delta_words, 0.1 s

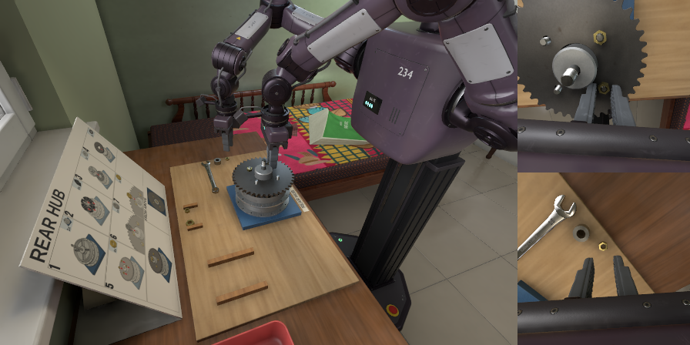R -93 479 765, 0 100 0, 24 0 97, 24. L 46 420 592, 0 100 0, -18 0 98, 18. Base. Camera 552, 1 61 79, 100 -2 0

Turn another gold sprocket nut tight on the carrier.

R right 0 L away 2 ccw 16 open 10 B500500500
